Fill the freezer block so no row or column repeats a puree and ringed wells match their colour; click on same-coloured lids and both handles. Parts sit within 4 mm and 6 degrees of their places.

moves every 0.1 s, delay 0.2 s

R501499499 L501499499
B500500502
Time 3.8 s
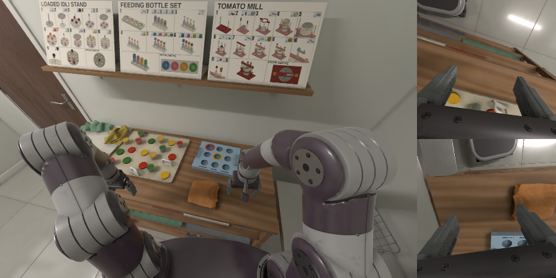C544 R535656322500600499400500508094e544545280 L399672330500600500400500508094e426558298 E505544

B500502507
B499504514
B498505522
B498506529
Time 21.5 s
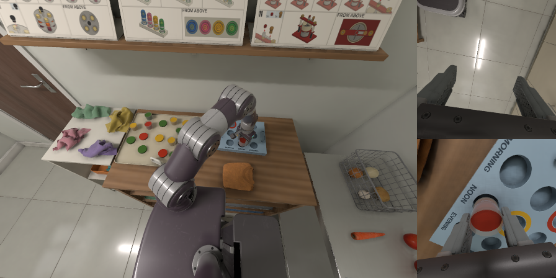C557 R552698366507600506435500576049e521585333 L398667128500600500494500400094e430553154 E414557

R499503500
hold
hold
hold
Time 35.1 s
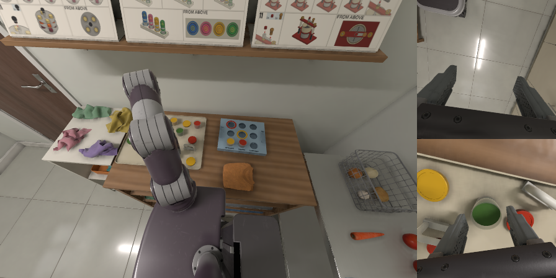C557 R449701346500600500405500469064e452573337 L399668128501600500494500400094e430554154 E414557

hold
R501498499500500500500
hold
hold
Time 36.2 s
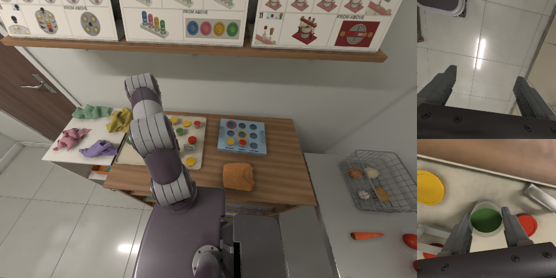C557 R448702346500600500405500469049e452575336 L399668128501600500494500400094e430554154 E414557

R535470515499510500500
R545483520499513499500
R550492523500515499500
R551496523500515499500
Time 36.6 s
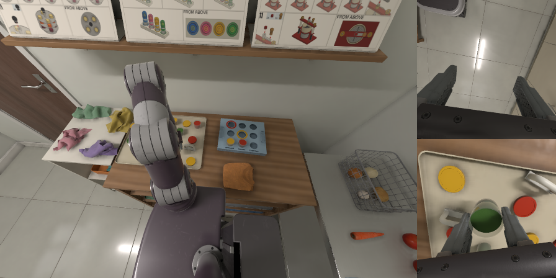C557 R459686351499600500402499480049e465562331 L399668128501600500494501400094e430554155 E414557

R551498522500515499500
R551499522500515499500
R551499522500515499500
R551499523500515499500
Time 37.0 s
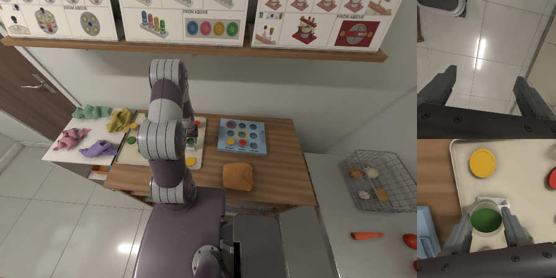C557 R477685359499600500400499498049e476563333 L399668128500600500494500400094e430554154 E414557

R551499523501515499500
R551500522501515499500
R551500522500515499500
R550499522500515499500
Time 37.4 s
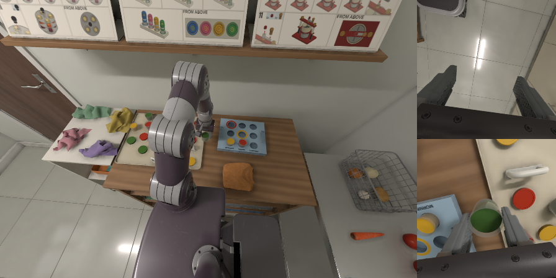C557 R498685369499600500402499520049e489567336 L399668128500600500494501400094e430554154 E414557

R550499522500515499500
R549499522501515499500
R544500520501513499500
R537501516501511499500
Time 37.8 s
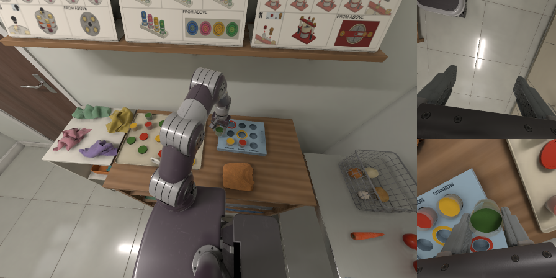C557 R519685379499600499409499541049e500574339 L399668128500600500494500400094e430554154 E414557

R526503511500508499500
R516505507500505499500
R507503503
R502501500
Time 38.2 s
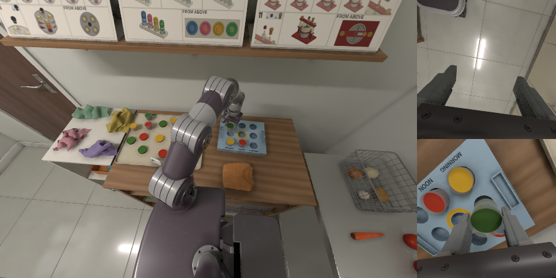C557 R535686386499600499417500556049e509584341 L398668128500600500494500400094e430554154 E414557

hold
hold
hold
hold
R499498499
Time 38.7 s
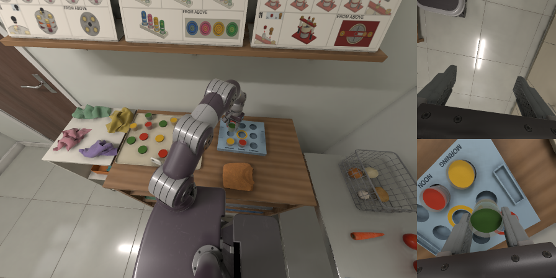C557 R536687387500600500417500556049e509585342 L398668128500600500494500400094e430554154 E414557

hold
R499499499
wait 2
R500509500
R500519500
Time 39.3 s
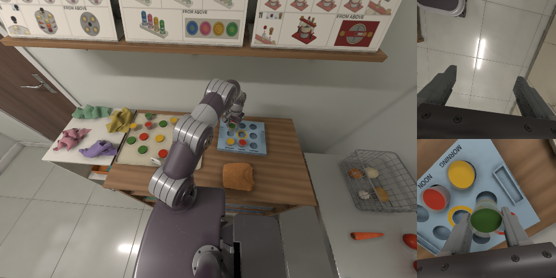C557 R536687387500600500417500556049e509585341 L398668128500600500494500400094e430554154 E414557

R500524500
R500523500
R500519500
R500516499
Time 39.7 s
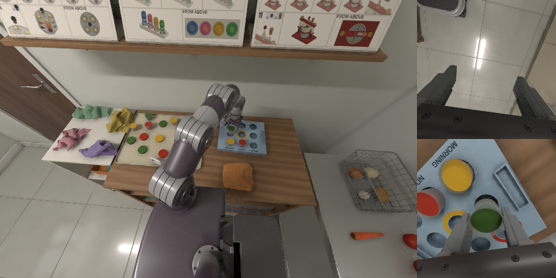C557 R536695387500600499417500556049e510590343 L398668128500600500494500400094e430554154 E414557

R499511499
R499507499
R499503499
hold
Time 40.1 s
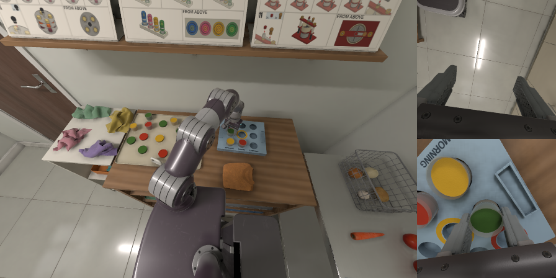C557 R536702387500600500417500556049e511596344 L398668128500600500494500400094e430554154 E414557

hold
R500500500500500500510
R500500500500500500508
hold
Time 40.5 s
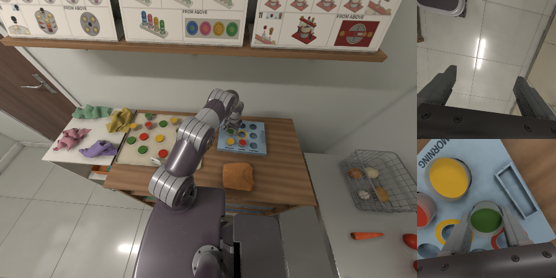C557 R536702387500600500417500556059e511596344 L398668128500600500494500400094e430554154 E414557

hold
R499490499
R498476499
R486469501500497500500
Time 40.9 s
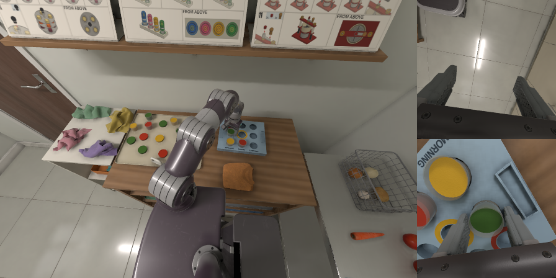C557 R536701387500600500417500556057e510595344 L398668128500600500494500400094e430554154 E414557

R466473503501492499500
R450482505502487499507
R443492505502486499500
R441497506502485499500
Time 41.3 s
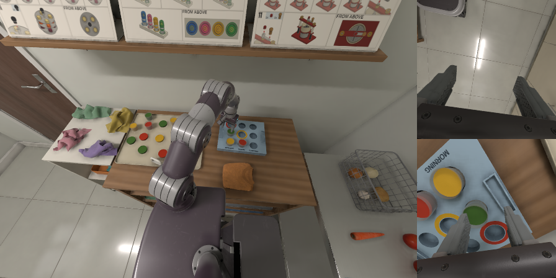C557 R527691388501600501413500550057e506586344 L398668128500600500494500400094e429554154 E414557

R440499506502485500500
R441500506502485500500
R441500506502485500500
R440499506502486500500
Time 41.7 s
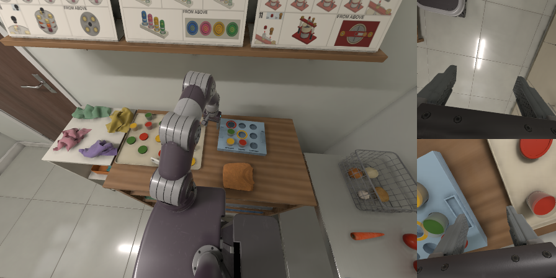C557 R503690391502600505405501530064e492580345 L399668128500600500494500400094e430554154 E414557

R440499505502486501500
R440500506503485501500
R440500506503485501500
R440499505503485501500
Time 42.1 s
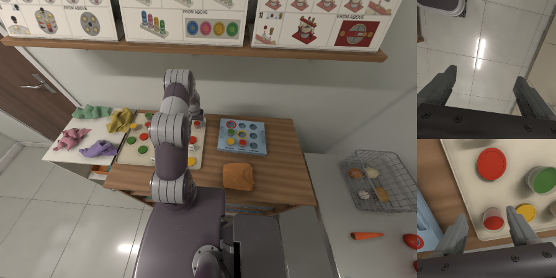C557 R478690393502600508400501510064e477578346 L399668128500600500494500400094e430554154 E414557

R441499505502485501500
R441499506502485501500
R440499506503486501500
R440499506503486502500
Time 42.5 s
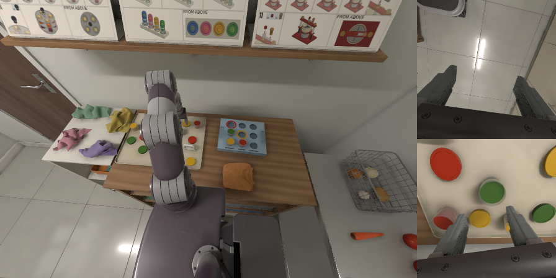C557 R453690396499599511401501488064e463579346 L399668128500600500494500400094e430554154 E414557

R440499505503485502500
R441499505503485502500
R441499505503485502500
R444499505502486502500
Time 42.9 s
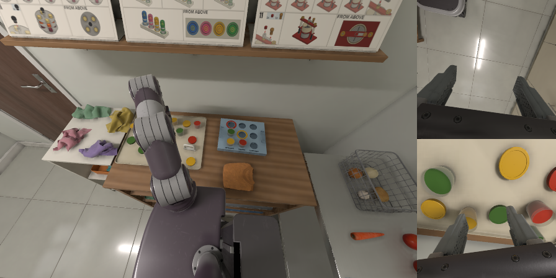C557 R425690399495599515406501465064e446584344 L399668128501600500494500400094e430554154 E414557

R449499504502487502500
R460501504502490502500
R473503502501493501500
R485503501501496501500
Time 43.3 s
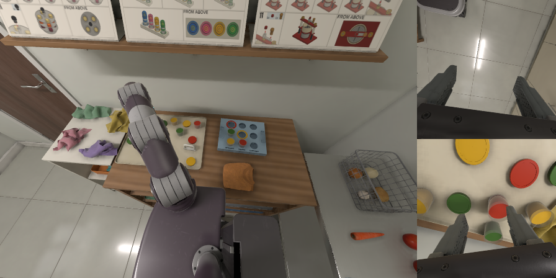C557 R406690401491598516414500450064e438590344 L399668128501600500494500400094e430554154 E414557

R494501500
hold
hold
hold
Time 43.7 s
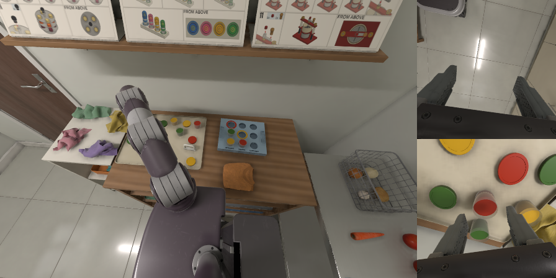C557 R400692401490598517416500446064e434594343 L399668128501600500494500400094e430554154 E414557

hold
hold
R502499500
hold
R502499499
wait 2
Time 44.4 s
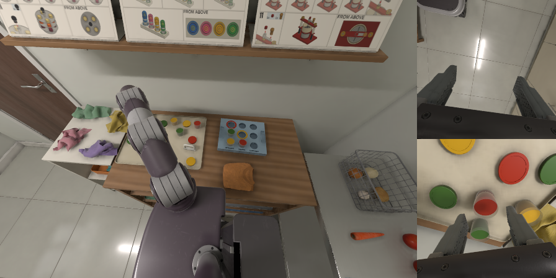C557 R400692401489598517416500446064e435594343 L399668128501600500494500400094e430554154 E414557

R499511503
R498523506
R498527506
R498524505
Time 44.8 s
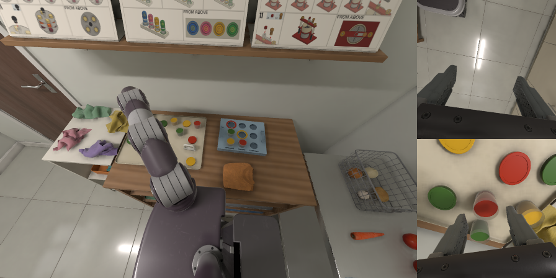C557 R399697403490598516416500446064e434600345 L399668128501600500494500400094e430554154 E414557

R499515503
R500506501501500501478
hold
hold
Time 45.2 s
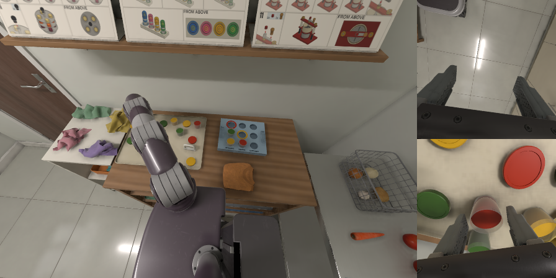C557 R399704404489598516416500446062e434607346 L399668128501600500494500400094e431554154 E414557

R501498499500500500500
hold
hold
R500498499500500500504
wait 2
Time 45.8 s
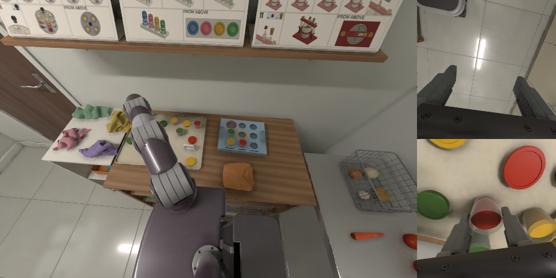C557 R399704404489598516416500446049e434607346 L399668128501600500494500400094e430554154 E414557

hold
R501483500
R504468499
R515459497500505500500
R528459496500510500500
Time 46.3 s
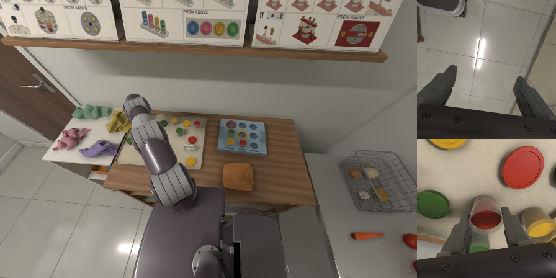C557 R399700404489598517416500446049e434601345 L399668128501600500494500400094e431554154 E414557

R541469495499515500500
R550482493499518500500
R554492493499519499500
R554496493499519499500
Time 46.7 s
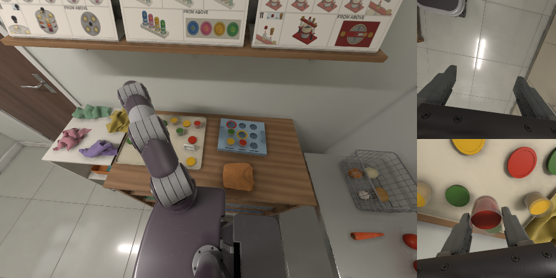C557 R411686403491598519408499460049e442585343 L399668128501600500494500400094e430554154 E414557

R554498493499520499500
R554499493500520499500
R555499493500520500500
R555499492500519500500
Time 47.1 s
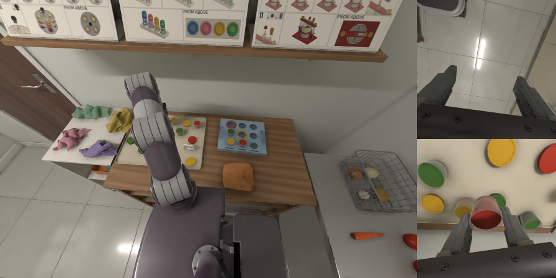C557 R434684400497598520401500487049e452578343 L399668128501600500494500400094e430554154 E414557

R554499492499519499500
R554500492499520499500
R554500493500520500500
R555499493500520500500
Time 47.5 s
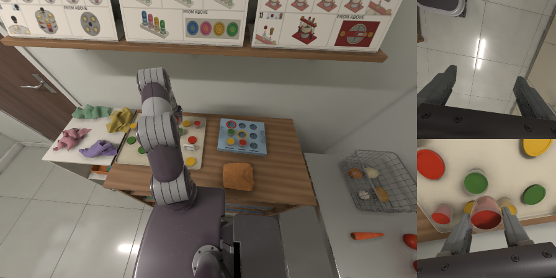C557 R453684398502598520401499511049e460575342 L399668128501600500494500400094e430554154 E414557

R555499492500520499500
R555499492500520499500
R554499492500519499500
R554499492500519499500
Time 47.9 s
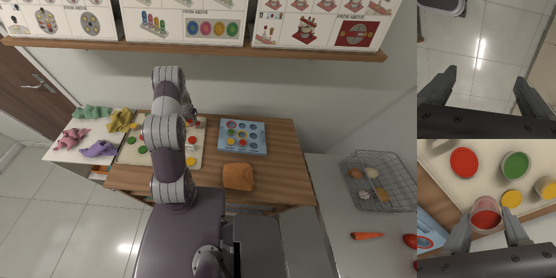C557 R478685395508598518410499543049e475573342 L399668128500600500494500400094e430554154 E414557

R554499492500520499500
R553499492500520500500
R554499492500520500500
R554499492499520499500
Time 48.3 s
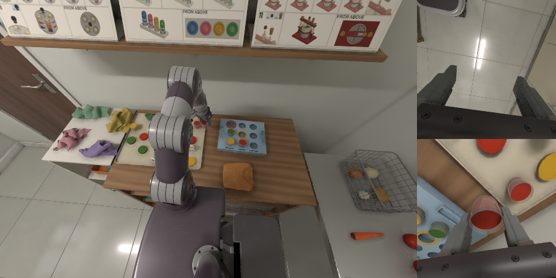C557 R501684392513598515425499566049e486573341 L399668128500600500494500400094e430554154 E414557

R553499492499520499500
R553500492500519499500
R553500492500519499500
R553499492500520499500
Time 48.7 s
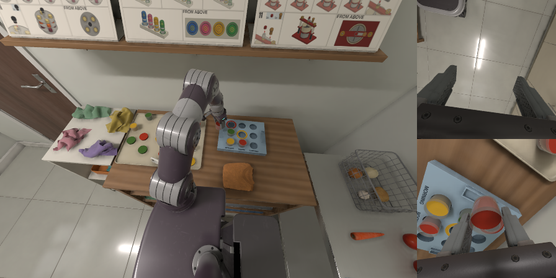C557 R523684389516598510447500585049e498576340 L399668128500600500494500400094e430554154 E414557

R553498491500520500500
R553499491501520499500
R553499491501520499500
R551499492500519499500
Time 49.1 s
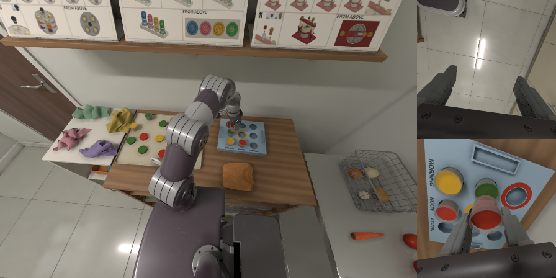C557 R545684385518598505473500596049e509582338 L399668128500600500494500400094e430554154 E414557

R547499493500517499500
R540501493500515499500
R529503495500511499500
R517505497500507499500
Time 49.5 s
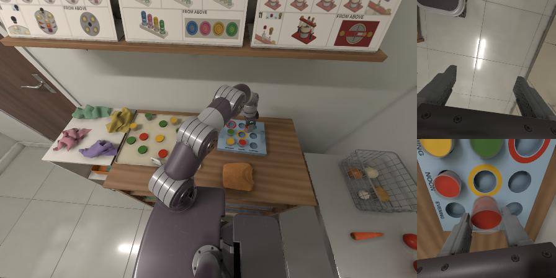C557 R565685383519598500499500600049e519591337 L398668128500600500494500400094e430554154 E414557

R508503498
hold
hold
hold
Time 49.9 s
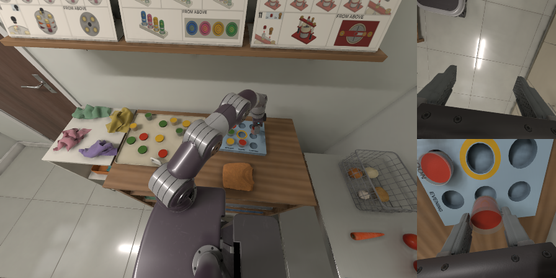C557 R572686381520598498507501600049e521595337 L398668128500600500494500400094e429554154 E414557

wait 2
R498499500
hold
R498499499
hold
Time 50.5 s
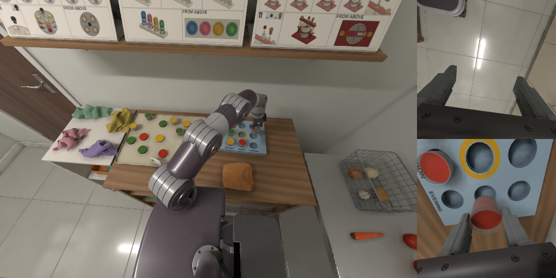C557 R572686382520598498507500600049e521595337 L398668128500600500494500400094e430554154 E414557

hold
R502508499
R505518500
R504524500
R501523500
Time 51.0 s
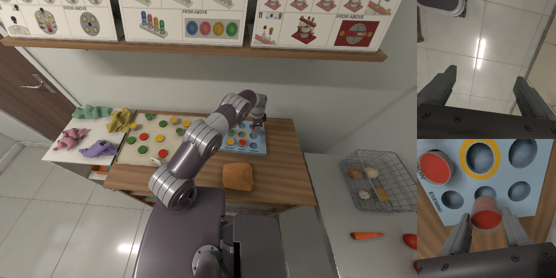C557 R573689381520598498507501600049e522599338 L398668128500600500494500400094e430554154 E414557

R499519499
R499515499
R499511499
R499507500
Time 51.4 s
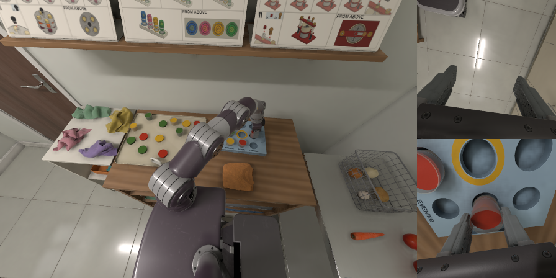C557 R573698381520598498507501600049e523606338 L398668128500600500494500400094e429554154 E414557

R499503500
hold
hold
R499499499500500500510
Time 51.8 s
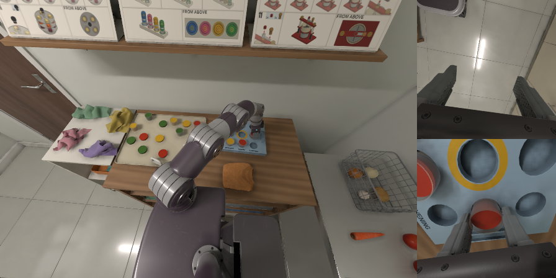C557 R573701382520598498507500600049e523608338 L398668128500600500494500400094e430554154 E414557

R499499499500500500508
hold
hold
R500497500
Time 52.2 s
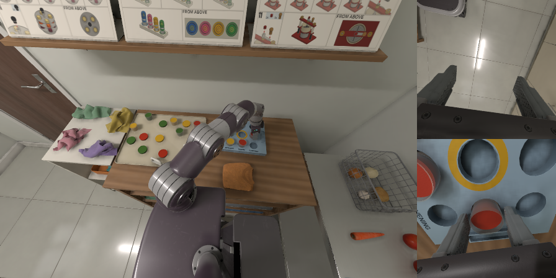C557 R573702381520598498507500600057e523608338 L398668128500600500494500400094e430554154 E414557

R499484500
R496472500500498500500
R481472500500492500500
R465480501500486500507
